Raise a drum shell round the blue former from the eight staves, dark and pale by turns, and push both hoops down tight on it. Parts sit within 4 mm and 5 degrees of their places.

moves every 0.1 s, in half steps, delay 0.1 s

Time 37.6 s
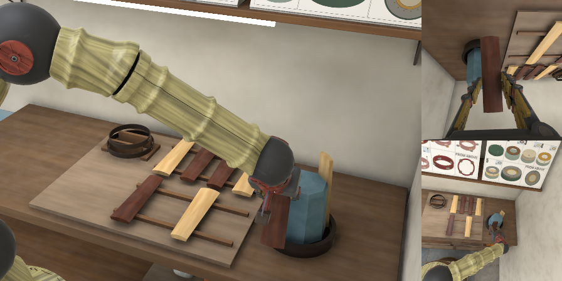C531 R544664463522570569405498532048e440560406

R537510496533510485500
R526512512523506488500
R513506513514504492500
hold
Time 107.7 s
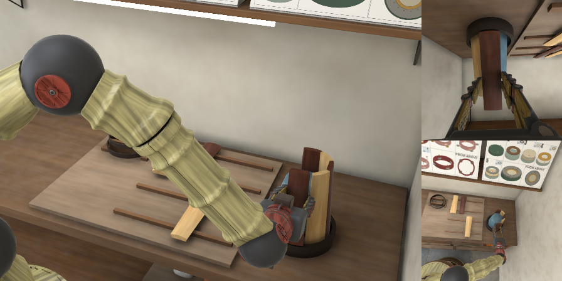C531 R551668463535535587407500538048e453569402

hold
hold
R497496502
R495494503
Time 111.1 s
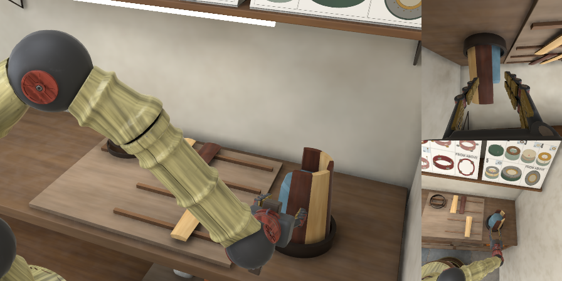C531 R542674461533545583407498538066e450567402

R398538551465500516500
R399536553469500514500
R398534551470498513500
R397532550470498513500
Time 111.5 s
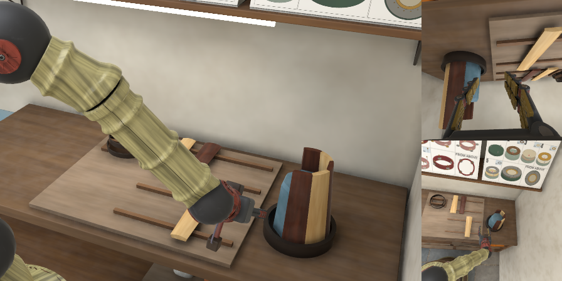C531 R522682471527566570408497539066e435560407

R396528548472498512500
R398530544473496509500
R405530540476496507500
R423532531479498508500
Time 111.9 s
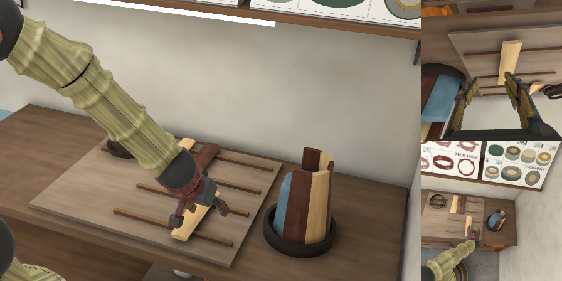C531 R501689481522581555408499538066e425555412

R449536523482498506500
R473530514489498504500
R489516504495498503500
hold
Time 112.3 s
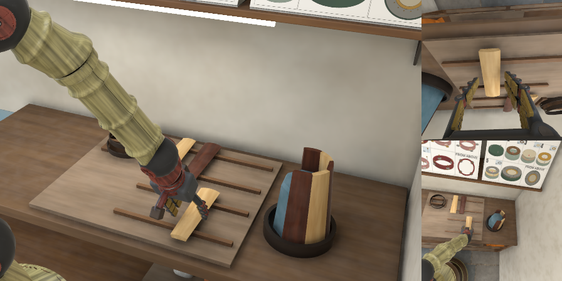C531 R492696486519587546407500538066e426553417

hold
hold
hold
hold
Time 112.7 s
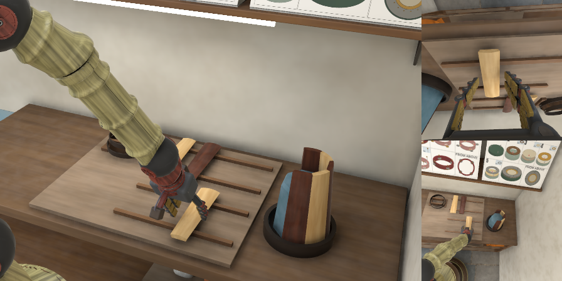C531 R491696486518587546407500537066e426553417

R502498496
hold
hold
hold
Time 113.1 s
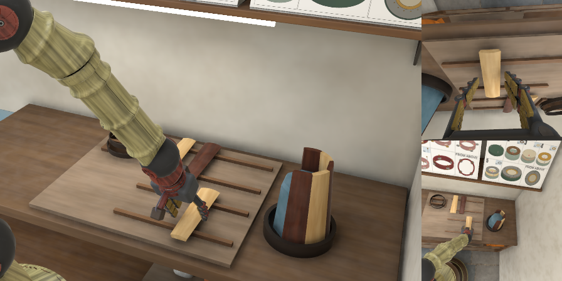C531 R492696486518587546407500537066e427553417

R501508497e515504510
R502518496e522508513
R502522496
R502518496
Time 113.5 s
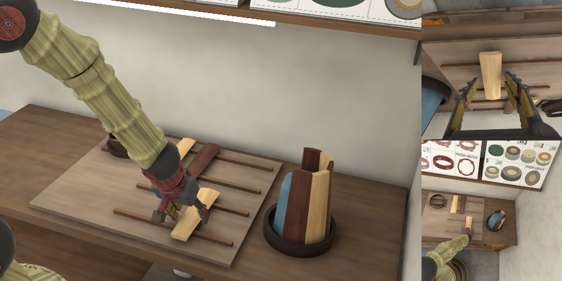C531 R492698486518587546407500537066e429553419

R500508496
hold
hold
hold
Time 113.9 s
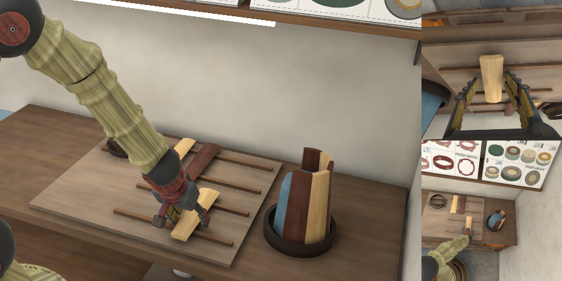C531 R492701485518587546407500537066e429555419

R500498500500500500470
hold
hold
hold
hold
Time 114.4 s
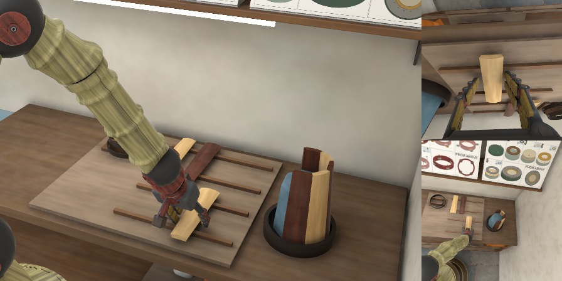C531 R492701486518587546407500537064e430555419

hold
hold
hold
R499494498
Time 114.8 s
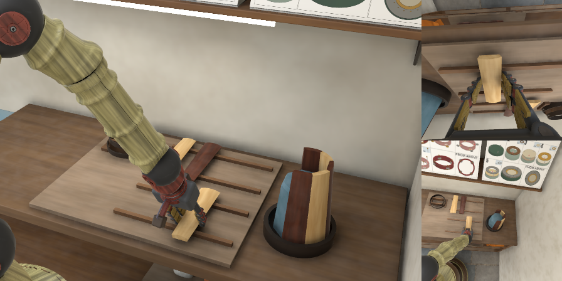C531 R492701486518587546407500537048e430555419

R499482498
R499466498
R501448497501498502500
R502436496501494502500
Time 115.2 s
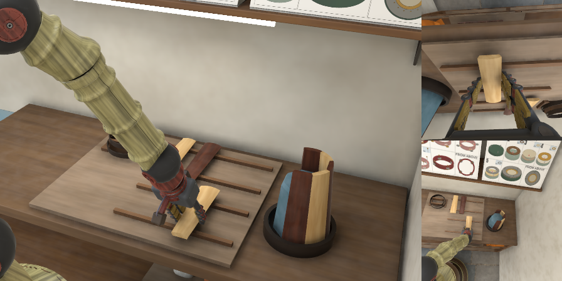C531 R492699486518587546407500537048e428553418

R510426494499488505500
R518422494496484509500
R529428494489476513500
R536440495484468516500
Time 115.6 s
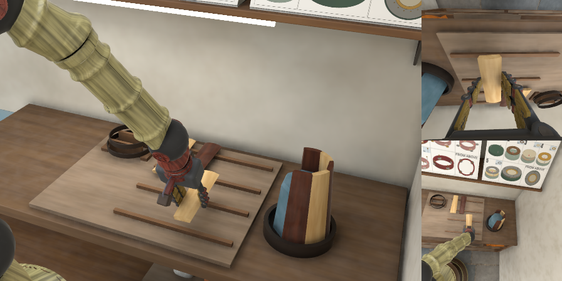C531 R494684485512588546405497530048e426546415

R543454498479464519500
R546466503475460520500
R546476507470458520500
R546480510469458518500
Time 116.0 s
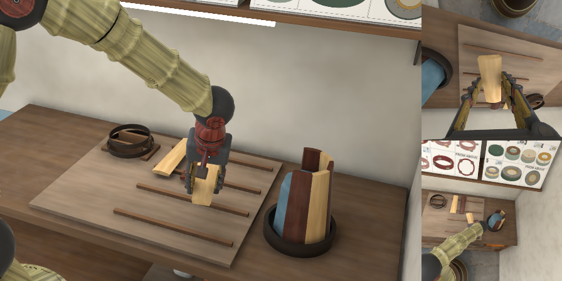C531 R502674485490594533401487507048e436546420

R543484514467460515500
R543486518465460511500
R546488522461460509500
R548488525461460505500
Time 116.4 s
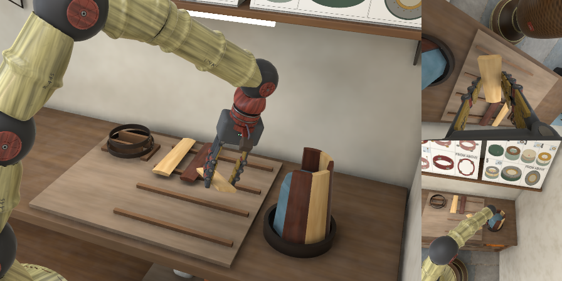C531 R512671488473596505405474483048e453555433

R550488529460460498500
R550488533459462494500
R552488537458464488500
R556488539457466482500
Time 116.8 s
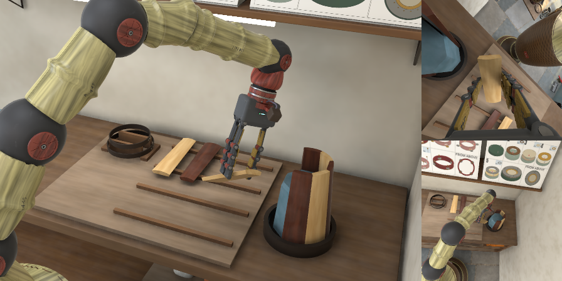C531 R523669493476592470413466466048e463568450

R559488541456470473500
R562488545458474464500
R563488544462480455500
R563488539466486450500
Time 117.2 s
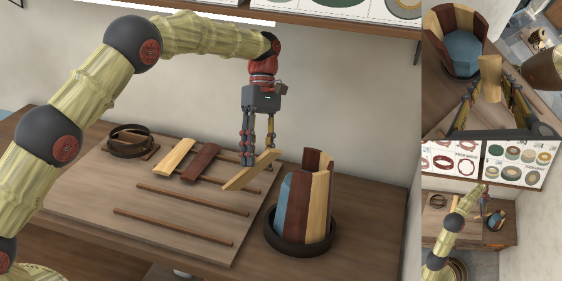C531 R535667502500580440415469458048e466583468

R559490528470494450500
R551496516474500453500
R540502497480502458500
R527504486483504468500
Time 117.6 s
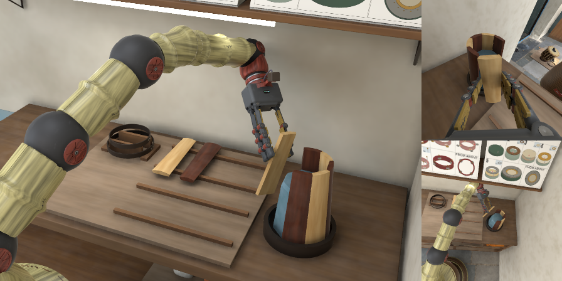C531 R548666509527560425410489459048e466597480

R514500485492502482500
hold
R500498496499500498500
hold
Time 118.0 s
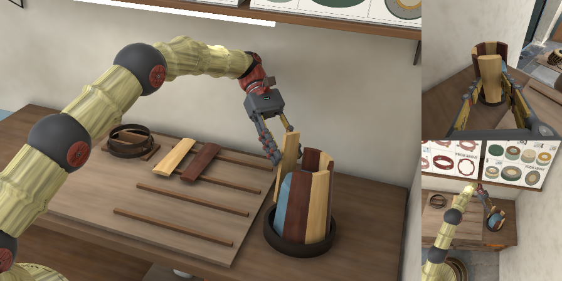C531 R551666507534550420408500460048e466600481

hold
hold
hold
R499496494
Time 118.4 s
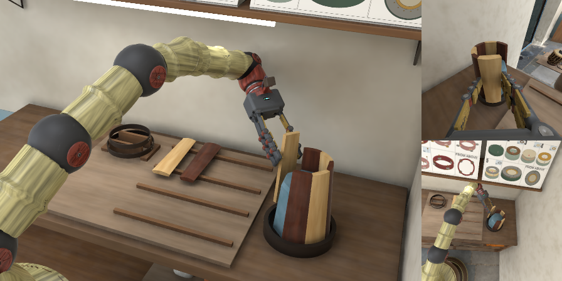C531 R551667508534550420408500461048e466601482

R498496492
hold
hold
hold
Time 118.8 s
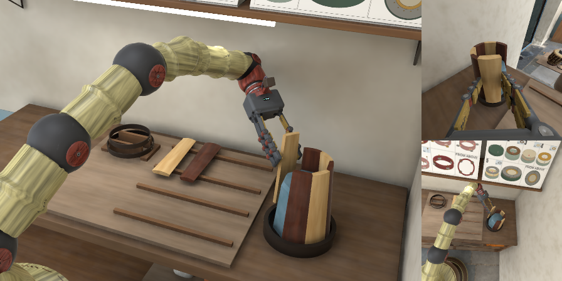C531 R551667507534550420408500461048e466600481

R503502489501502497500
R507506480
R508510479501502497500
R505510485
R500516493
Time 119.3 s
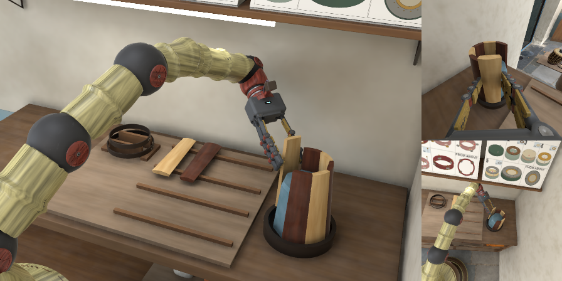C531 R552668504534549420408501462048e467600480

R498518497
R499516498
R501512497
R500506496
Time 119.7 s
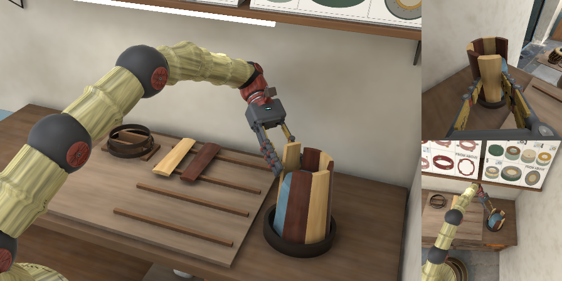C531 R553672504534549420408502462048e468602481

hold
hold
R498498497500500500518
hold
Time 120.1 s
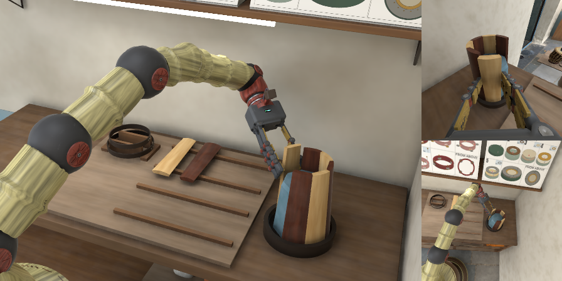C531 R553673504534549420408502462048e468602481

hold
hold
hold
hold
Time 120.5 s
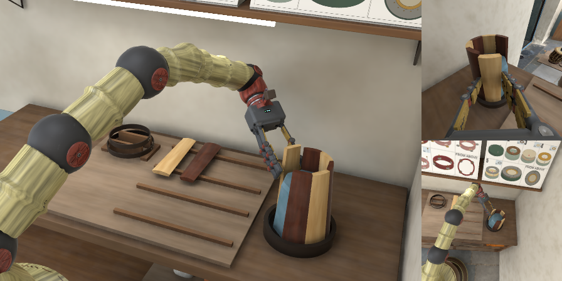C531 R552674504534549420408502462051e468602481

hold
hold
R499494498
R492486514
R485478530503500501500
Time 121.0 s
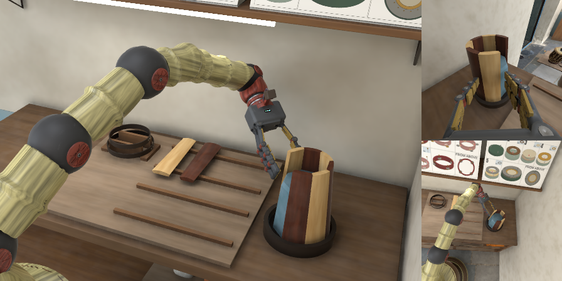C531 R552674504534549420408502462066e468602481

R476478538512500500500
R470484536523504500500
R453492539538508501500
R438504544550512503500
